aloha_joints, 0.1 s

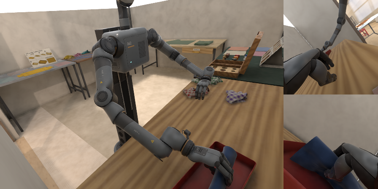R joints 28 40 -33 52 -98 -10 153, 751 -326 858, 63 -2 -77, 77 -3 63, 19, tips 17 22 124, 24 58 125, 6 57 126, -14 61 121. L joints 17 50 -37 75 -50 63 76, 494 157 863, 5 -50 -86, -9 86 -50, 23, tips 17 -27 123, 25 -66 125, 6 -66 124, -14 -66 121. Torso joints 706. Base. Camera 749 -716 1379, -58 66 -47, 78 61 -11
[0.289, 0.875, -0.649, 1.316, -0.868, 1.094, 1.323, 0.24, 0.017, -0.027, 0.123, 0.025, -0.066, 0.125, 0.006, -0.066, 0.124, -0.014, -0.066, 0.121, 0.482, 0.694, -0.575, 0.902, -1.716, -0.167, 2.675, 0.20, 0.017, 0.022, 0.124, 0.024, 0.058, 0.125, 0.006, 0.057, 0.126, -0.014, 0.061, 0.121, 0.706, 0.000, 0.000, 0.000]

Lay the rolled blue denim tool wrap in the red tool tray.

[0.288, 0.876, -0.648, 1.316, -0.868, 1.094, 1.323, 0.24, 0.017, -0.027, 0.123, 0.025, -0.066, 0.125, 0.006, -0.067, 0.125, -0.015, -0.066, 0.121, 0.411, 0.618, -0.467, 0.953, -1.402, -0.131, 2.233, 0.04, 0.017, 0.027, 0.123, 0.024, 0.057, 0.124, 0.006, 0.054, 0.124, -0.014, 0.061, 0.120, 0.706, 0.000, 0.000, 0.000]
